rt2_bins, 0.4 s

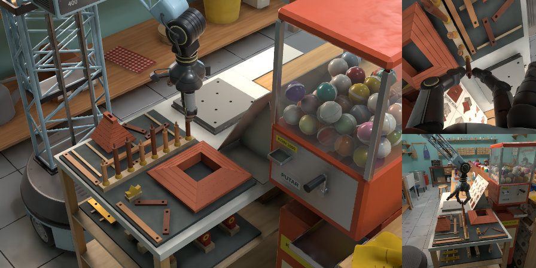R 745 -65 978, -6 3 -100, -85 52 7, 13, tips 0 -20 176, 30 125 157, 0 16 178, -30 125 157. Camera 1872 -1013 2041, -59 52 -62, 68 74 -2

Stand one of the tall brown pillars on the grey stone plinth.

0 128 129 137 128 128 128 255 128 139 122 128 122 133 128 110 118 128 122 133
